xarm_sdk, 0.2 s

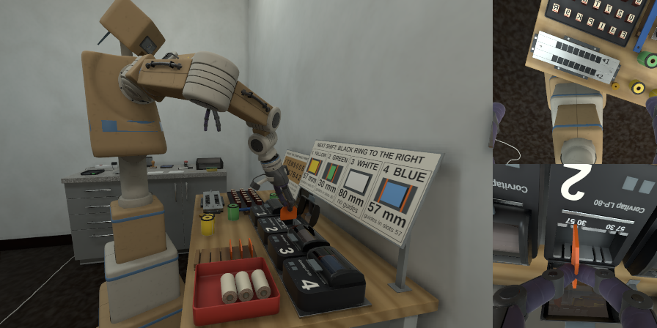R 390 -482 115, 41 -5 -91, 23 97 5, 0, tips 0 -6 145, 0 7 146. L 348 -4 363, 0 0 -100, 0 -100 0, 126, tips 0 75 146, 0 -74 147. Base. Camera -91 -974 367, 54 83 -16, 84 -55 -1
right.set_servo_cartesian([389.8, -481.8, 115.2, 176.9, 24.0, 165.6])
right.set_gripper_position(0)
right.move_thumb(0.0, -6.0, 145.1)
right.move_index(0.0, 6.7, 145.9)
left.set_servo_cartesian([347.6, -4.1, 363.2, -179.9, 0.0, 0.0])
left.set_gripper_position(850)
left.move_thumb(0.0, 74.6, 146.0)
left.move_index(0.0, -74.0, 146.6)
base.move(0.0, 0.0, 0.0)

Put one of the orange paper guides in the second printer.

right.set_servo_cartesian([409.7, -483.3, 96.6, 176.2, 25.9, 157.8])
right.set_gripper_position(1)
right.move_thumb(0.0, 18.5, 129.7)
right.move_index(0.0, -29.1, 120.1)
left.set_servo_cartesian([347.3, -4.1, 363.2, -179.9, 0.1, 0.0])
base.move(0.1, 0.2, 0.0)
